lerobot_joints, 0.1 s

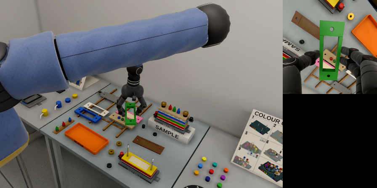R joints 104 39 -128 113 -58 1 34, 680 -228 174, -1 3 -100, -59 81 3, 50, tips 0 -37 176, 15 36 178, -15 36 178. Torso joints 909. Base. Camera -131 -750 948, 72 41 -56, 54 -84 7
{"j1.pos": 104.3, "j2.pos": 38.7, "j3.pos": -128.1, "j4.pos": 112.6, "j5.pos": -58.0, "j6.pos": 0.5, "j7.pos": 33.8, "grip.pos": 33, "thumb_x.pos": 0.0, "thumb_y.pos": -36.6, "thumb_z.pos": 176.3, "index_x.pos": 15.2, "index_y.pos": 36.1, "index_z.pos": 178.0, "middle_x.pos": -15.2, "middle_y.pos": 36.1, "middle_z.pos": 177.9, "t1.pos": 908.9, "forward.pos": 0.0, "left.pos": 0.0, "turn_left.pos": 0.0}

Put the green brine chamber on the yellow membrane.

{"j1.pos": 107.2, "j2.pos": 43.4, "j3.pos": -131.9, "j4.pos": 117.6, "j5.pos": -57.8, "j6.pos": -0.6, "j7.pos": 12.3, "grip.pos": 23, "thumb_x.pos": 0.0, "thumb_y.pos": -16.6, "thumb_z.pos": 170.8, "index_x.pos": 15.2, "index_y.pos": 20.4, "index_z.pos": 174.1, "middle_x.pos": -15.2, "middle_y.pos": 20.3, "middle_z.pos": 174.0, "t1.pos": 910.3, "forward.pos": 0.0, "left.pos": 0.0, "turn_left.pos": 0.0}
